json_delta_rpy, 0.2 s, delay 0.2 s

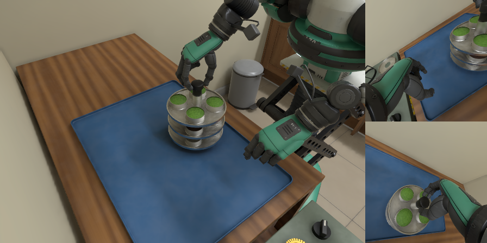R 533 -10 1029, -1 -1 -100, 98 -21 0, 32, tips 15 22 124, 24 68 125, 7 69 125, -10 42 56, -22 42 51. L 471 203 934, -1 -25 -97, -100 0 1, 31, tips 15 -15 124, 15 -79 125, 6 -43 74, -9 -40 66, -21 -39 60. Camera 814 461 1410, -32 -64 -69, -89 45 -1

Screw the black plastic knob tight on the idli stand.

{"right": {"position": {"x": -0.7, "y": 0.0, "z": -1.0}, "rotation": {"roll": 0.2, "pitch": 0.0, "yaw": 23.5}, "grip": 0.42, "thumb": {"thumb_x": -0.7, "thumb_y": -5.4, "thumb_z": 0.3}, "index": {"index_x": 0.1, "index_y": 4.7, "index_z": 0.9}, "middle": {"middle_x": 0.0, "middle_y": 4.5, "middle_z": 1.0}, "ring": {"ring_x": 0.2, "ring_y": -0.2, "ring_z": 3.1}, "little": {"little_x": -0.7, "little_y": -0.2, "little_z": 3.4}}, "left": {"position": {"x": -0.1, "y": 0.2, "z": 0.0}}}
